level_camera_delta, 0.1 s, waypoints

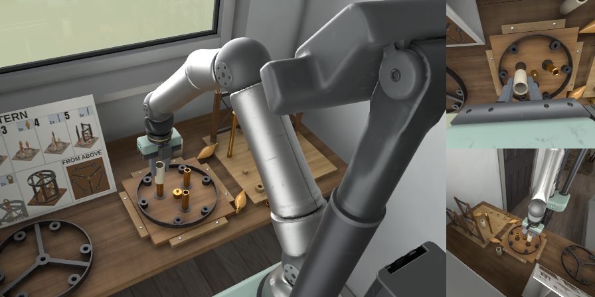R -102 831 814, 0 100 0, 86 0 52, 28. Camera 1719, 6 67 74, 100 -10 0

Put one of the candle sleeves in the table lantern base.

R500541500500500500493
